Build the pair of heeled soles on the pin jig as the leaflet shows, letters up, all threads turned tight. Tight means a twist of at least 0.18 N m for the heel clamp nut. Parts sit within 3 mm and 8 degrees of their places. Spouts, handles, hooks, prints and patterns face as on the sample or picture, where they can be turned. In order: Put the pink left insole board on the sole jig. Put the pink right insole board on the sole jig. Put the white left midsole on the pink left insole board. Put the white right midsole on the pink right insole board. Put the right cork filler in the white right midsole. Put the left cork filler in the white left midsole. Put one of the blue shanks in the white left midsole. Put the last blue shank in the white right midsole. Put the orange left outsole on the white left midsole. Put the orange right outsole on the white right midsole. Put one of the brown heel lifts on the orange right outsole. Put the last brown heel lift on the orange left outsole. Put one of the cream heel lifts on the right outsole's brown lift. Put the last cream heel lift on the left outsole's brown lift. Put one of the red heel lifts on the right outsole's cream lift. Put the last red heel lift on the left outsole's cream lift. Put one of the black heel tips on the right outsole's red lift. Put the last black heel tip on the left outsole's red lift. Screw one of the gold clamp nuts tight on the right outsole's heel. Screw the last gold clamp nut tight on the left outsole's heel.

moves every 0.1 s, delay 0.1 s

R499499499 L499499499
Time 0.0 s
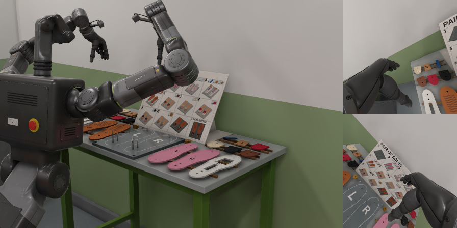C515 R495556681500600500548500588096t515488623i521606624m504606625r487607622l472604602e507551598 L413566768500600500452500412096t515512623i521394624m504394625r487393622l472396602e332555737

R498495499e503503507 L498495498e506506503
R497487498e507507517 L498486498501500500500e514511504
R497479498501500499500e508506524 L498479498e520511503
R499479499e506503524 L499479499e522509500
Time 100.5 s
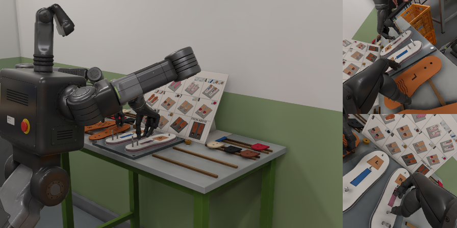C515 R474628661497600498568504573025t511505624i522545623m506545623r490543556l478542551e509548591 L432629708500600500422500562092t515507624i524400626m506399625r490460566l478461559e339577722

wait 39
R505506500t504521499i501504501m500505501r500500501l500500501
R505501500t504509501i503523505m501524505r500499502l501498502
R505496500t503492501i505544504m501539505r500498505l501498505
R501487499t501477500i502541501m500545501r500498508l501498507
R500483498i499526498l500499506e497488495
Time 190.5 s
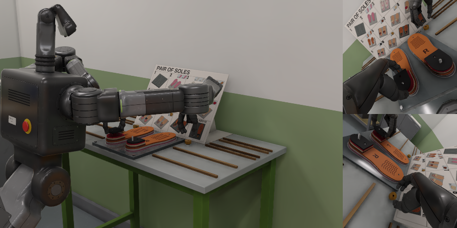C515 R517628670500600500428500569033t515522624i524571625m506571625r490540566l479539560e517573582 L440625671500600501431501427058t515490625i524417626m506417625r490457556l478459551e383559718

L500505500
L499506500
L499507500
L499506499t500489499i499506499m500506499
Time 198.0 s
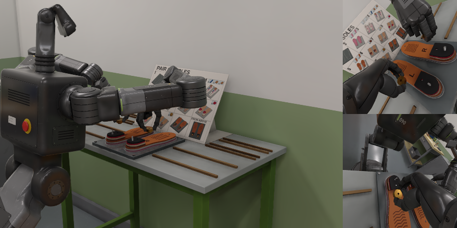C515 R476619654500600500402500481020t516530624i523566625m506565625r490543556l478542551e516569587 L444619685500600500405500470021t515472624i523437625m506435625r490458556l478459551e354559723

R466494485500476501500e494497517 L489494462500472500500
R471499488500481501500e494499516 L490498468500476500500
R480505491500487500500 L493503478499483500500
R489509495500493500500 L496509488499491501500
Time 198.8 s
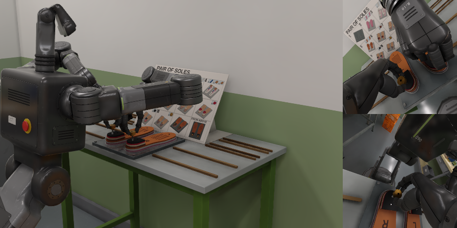C515 R461620648500600500415500448020t515530624i523566625m506565625r490543556l478542551e513568595 L439620669500600500425500434021t515472624i523437625m506435625r490457556l478458551e379554718

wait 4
R500499499
hold
hold
hold
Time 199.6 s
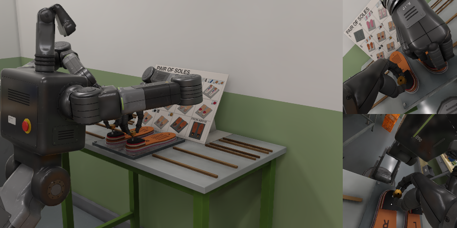C515 R462620648500600500415500448020t515530624i523566625m506565625r490543556l478542551e513569595 L439620669500600500425500434021t515472624i523437625m506435625r490457556l478458551e379554718

R499500501499500499500 L500500499
R499501502499500498500 L500501499
R499502501 L500502499
R499502500 L499501499
L500501499
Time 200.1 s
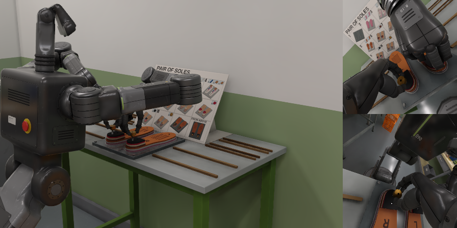C515 R462621648501600499415501448020t515530624i523566625m506565625r490543556l478542551e512569596 L439621669500600500425500434021t515472624i523437625m506435625r490457556l478458551e380555718

R499500500 L500500500
L499499500
R498499499 L497499500
L498499498
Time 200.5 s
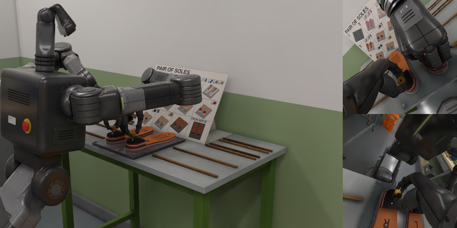C515 R462621648501600499415501448020t515530624i523566625m506565625r490543556l478542551e512569596 L439621669500600500425500434021t515472624i523437625m506435625r490457556l478458551e380555718

R499499498
R500499498 L500499498
R501499499 L501499499
R500500500 L500500499
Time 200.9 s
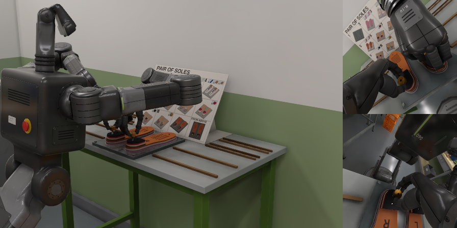C515 R462621648501600499415501448020t515530624i523566625m506565625r490543556l478542551e512569596 L439621669500600500425500434021t515472624i524437625m506435625r490457556l478458551e380555718

R499501500 L499501500
hold
hold
hold
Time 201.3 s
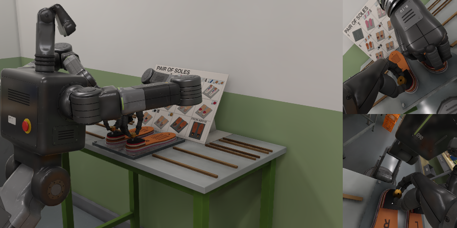C515 R462622648501600499415501448020t515530624i523566625m506565625r490543556l478542551e512569596 L439622669500600500425500434021t515472624i523437625m506435625r490457556l478458551e380555718

R499500499 L499501499
R499502499 L500502499
R500503499 L500503499
R500503499 L500503499
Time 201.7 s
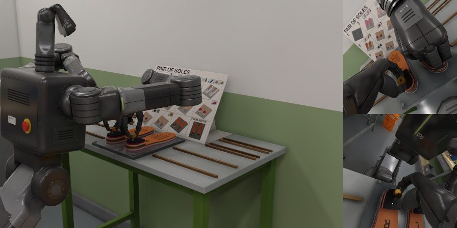C515 R462623648501600499415501448020t515530624i523566625m506565625r490543556l478542551e512570596 L439623669500600500425500434021t515472624i523437625m506435625r490457556l478458551e380556718

R500502500 L499503499
R499502500t500510497i499495499m500496499 L499503499t502490498i499505499m500505498
Rt500503499i500498499m500498499 Lt501497499i500502499m500502499
R499500499t500499500i500501500m500501500 Lt500501500i500499500m500499500
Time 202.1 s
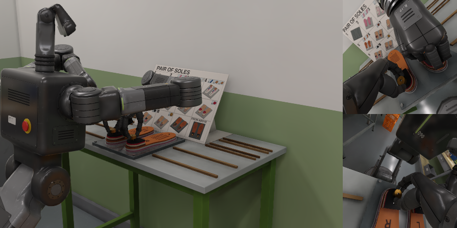C515 R462624648501600499415501448021t515529624i523566625m506565625r490543556l478542551e512571596 L439624669500600500425500434021t515472624i523436625m506435625r490457556l478458551e381557718

Rt500499500i500501500 L499500499t500501500i500499500m500499500
Rt500499500i500502500m500502500 Lt500502500i500498500m500498500
Rt500498500i500503500m500503500 Lt500502500i500497500m500498500
R499500499t500496500i500504500m500504500 L500500500t500504500i500495500m500496500
R496502496i500502500 L502501503501500501500t500502500i500497500
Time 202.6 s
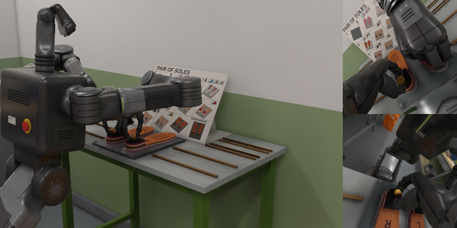C515 R462624648501600499415501448027t515527624i524569625m506568625r490543556l478542551e512571596 L439625669500600500425500434027t514475624i524433625m506432625r490457556l478458551e381557718

R493504492501500501500t500497500r500499502l500500502 L505502506t500502500i500497500m500497500r500502504l501502502
R495503486r500498506l501498505 Ll500501503
R497501482r500498506e505499487 Lr500501503l500501502
R494500481e504498489 L500500500t500496500r500500502l500500502
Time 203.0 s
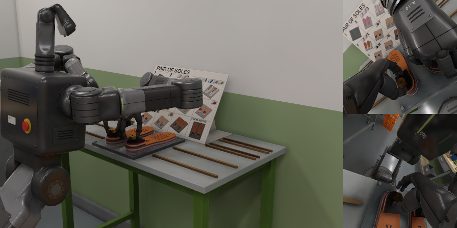C515 R460625645501600501414501448037t514518625i524571625m506570625r490542559l478541554e513572594 L440625670499600500425500434036t515480624i524430625m506429625r490459559l478459553e381558719

R489500484t502506499e502499494 Lr500500502
R483500491t501507499e499500502 Lt501495500
R481500499t499508499 L499500502r500500502l500500501
R482499508t497508499 L497500506t501494500r500501501
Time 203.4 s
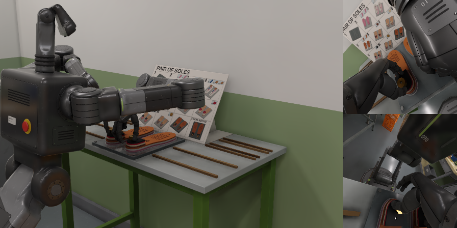C515 R455626640501600500414501448033t520522624i524571625m506570625r490541562l479540556e514571592 L441625670499600500425500434036t514480625i524429625m506429625r490459561l478459555e381558719

R486499515t495505499 L496500511t501494499
R494499519t494501500 L499500516t500493499l501501501
R502500519t494497500 L504500518t500492499e486498503
R511500515t495494501 L512500515t501492499
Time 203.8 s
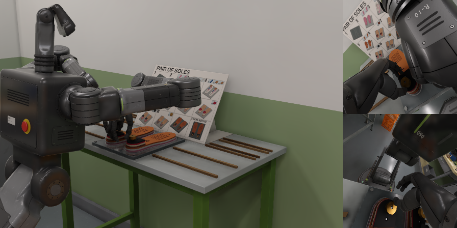C515 R452625645500600500414501448024t516531623i524571625m506570625r490541562l479540556e512571597 L440625674499600500425500434036t514480625i524429625m506429625r490459562l478460556e377558720

R517500508t497492501 L517499509t502492499
R519500499t499491501 L519499499
R518499491t501492501 L518499491t504496499
R512499484t504493501 L512499484t504499500
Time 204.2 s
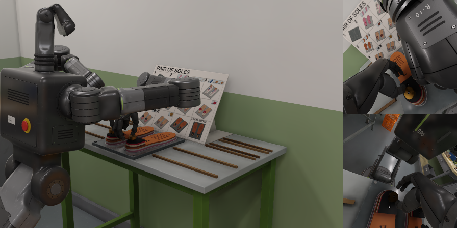C515 R458626648500600500415500448031t509524623i524571625m506570625r490541562l479540556e512572597 L446626677499600500425500434028t513472623i524429625m506429625r490460562l479460556e377558720

R505499479t507497501e506497484 L505499480t504502500
R495499480t507500501e505496487 L495499480t501504501
R488499483t507503501 L488499484t500506501
R482499491t505506500 L483499492t498505501r500500501
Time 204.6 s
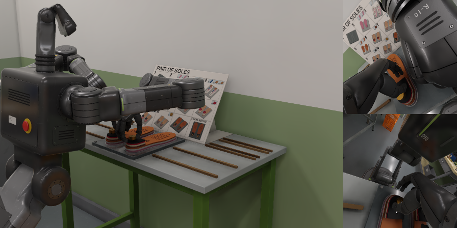C515 R459625641500600501415501448040t514515625i524571625m506570625r490541562l479540556e514571591 L447626670499600500425500434027t518471623i524429625m506429625r490460562l479460556e385558717

R481499499t503508500 L481499500t497506501e490496502
R482499508t500508499 L482499508t496506501
R486499514t497507499 L486499515t494505500
R494499519t494504499 L494500520t493501500
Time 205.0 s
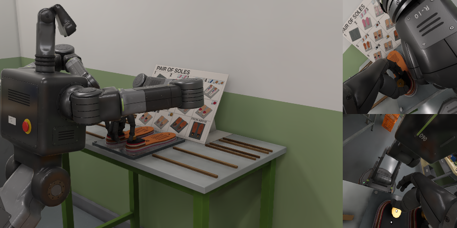C515 R453625641500600500414500448031t521524624i524571625m506570625r490541562l479540556e514571593 L441625670500600500425500434036t519480625i524429625m506429625r490460563l479460556e382557718

R502500520t493500500 L502500521t494498499
R511500516t493496501e497499507 L511499516t496496499
R518500510t495493501e500498500 L517499509t498495499
R520500500t498491502e503499493 L519499499t500495500
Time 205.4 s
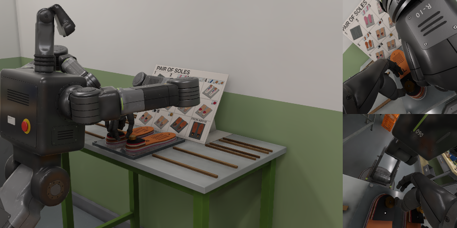C515 R454625648500600500415500448025t512530623i524571625m506570625r490541562l479540556e511571598 L443626678499600500425500434037t511481624i524429625m506429625r490460563l479460556e376558720

R519500492t501490501e505500488 L517499491t502495500
R514500484t505491501 L511499484t505495500
R507500479t509495501 L505499479t507498500
R497499479t509500501 L496499478t507502501
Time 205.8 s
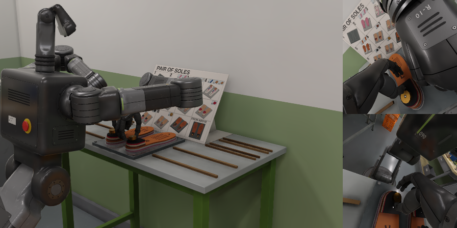C515 R460626645500600500415500448038t509517624i524571625m506570625r490541562l479540556e513571595 L448625675499600500425500434027t510471623i524429625m506429625r490460563l479460556e381558719

R489499483t508504500 L488500482t505506502
R483499491t505506500 L481500491t503507502
R481499499t503508500 L479500499t500507501
R483499508t500507500 L482499508t498506501e482497505
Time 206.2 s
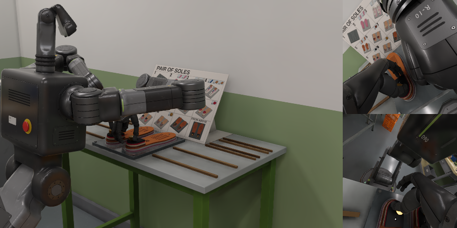C515 R455626640500600500414501448036t520520625i524571625m506570625r490541562l479540556e514571592 L443625669500600500425500434031t520475625i524429625m506429625r490460563l479460556e383558718

R487499515t497505499 L487499515t495505500
R495499519t495503499 L495499519t494502500
R503500520t493500500 L502500520t494498499
R512500515t493496500e498498506 L511500516t496495499
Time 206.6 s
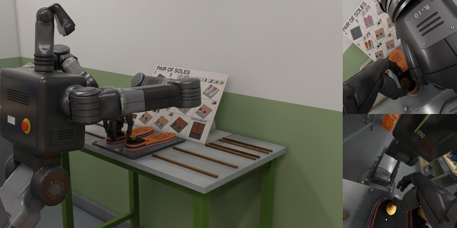C515 R452625645500600500414500448026t519530623i524571625m506570625r490541562l479540556e512571597 L440625674499600500425500434040t516484625i524429625m506429625r490460563l479460556e377558720

R518500509t495493501 L517499509t498493499
R520500500t498490501 L519499499t500492499
R519500492t500489502 L518498491t503493499
R514500484t504491502 L512499483t504495500
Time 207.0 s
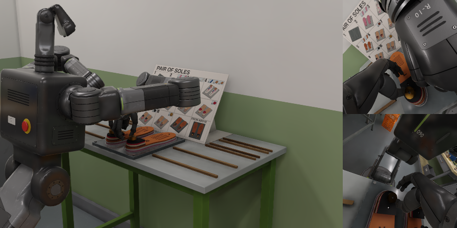C515 R458625648500600500415500448032t508523623i524571625m506570625r490541562l479540556e512571596 L446626677499600500425500434032t510476623i524429625m506429625r490460563l479460556e379558719

R507500479t508495501 L505499479t505498500e521497492
R498500479t509500501 L495499479t505501501e515497494
R490500483t508504500 L488499483t504504501e508496496
R483499491t505507500 L482500490t502507501e499499500
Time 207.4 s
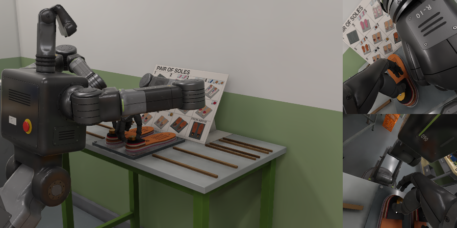C515 R459626641500600501415501448040t515515625i524571625m506570625r490541562l479540556e514571591 L447625671499600501425500434026t516470623i524429625m506429625r490460563l479460556e384557717

R481498499t503508499 L480500499t500508501
R482499507t501509499 L482500508t498508501
R487499514t498507499e493498517 L486499515t495506501
R495499519t495504500 L494500519t493502501
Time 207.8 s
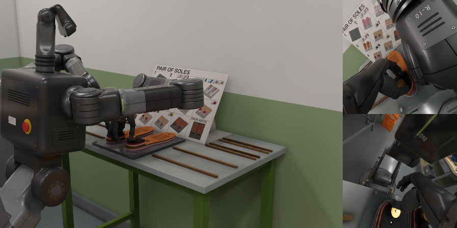C515 R452625642500600500414500448030t521525624i524571625m506570625r490541562l479540556e513571595 L440625671499600500425500434038t520482625i524429625m506429625r490460563l479460556e379557719

R503499520t494501500 L502500520t493498500
R511500516t493497501 L511500516t495495500
R518500509t495493501 L517499509t497493499
R520500500t497491501 L519499499t499493499
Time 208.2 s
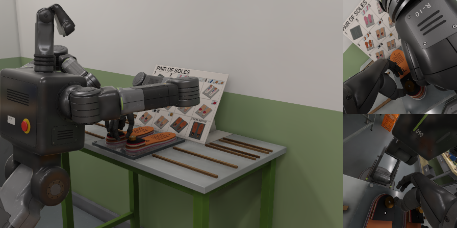C515 R453625648500600500415500448024t514531623i524571625m506570625r490541562l479540556e511571598 L442626677499600500425500434038t512483625i524429625m506429625r490460563l479460556e375558720

R520500491t500489501 L517499491t502493499
R515500484t504489502 L512499484t505495500
R509500480t509491502e506497484 L506499480t506498500
R504500483t513495502 L501499484t506502501
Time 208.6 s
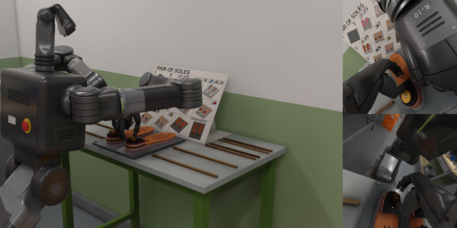C515 R459625646500600501415500448036t504519623i524571625m506570625r490541562l479540556e513572595 L448626675500600500425500434028t511472623i524429625m506429625r490460563l479460556e381558719

Rt517501501 Lt505505501
Rt519506501 Lt503506501
Rt520509501 Lt501507501
Rt509509500 Lt500506501
